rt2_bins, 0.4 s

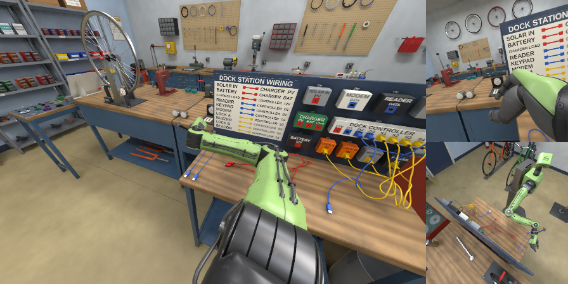R 525 -588 173, 75 -31 -58, -12 -93 34, 16, tips 15 25 124, 15 68 125, 7 43 74, -10 40 66. Base. Head -60 36. Camera 94 -76 546, 41 -70 -58, -86 -50 0

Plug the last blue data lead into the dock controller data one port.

0 147 137 96 123 139 192 213 128 128 128 128 128 128 128 128 128 128 128 128 128 128 128 128 128
